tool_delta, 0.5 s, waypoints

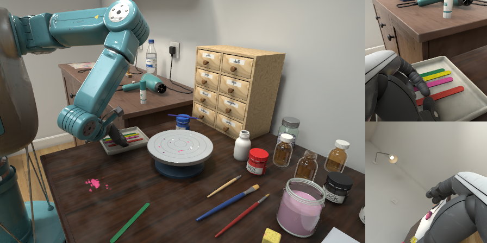R -454 127 180, 92 -11 37, 36 -9 -93, 96, tips 15 -12 123, 21 106 124, 4 106 125. L -171 372 647, 55 78 30, 47 0 -88, 0, tips 18 -35 106, 19 -55 108, 7 -44 67. Camera 1124, 1 41 91, 100 -4 0

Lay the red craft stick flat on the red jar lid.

R500500500 L507500494500500500501t500496498i500502499m500499501
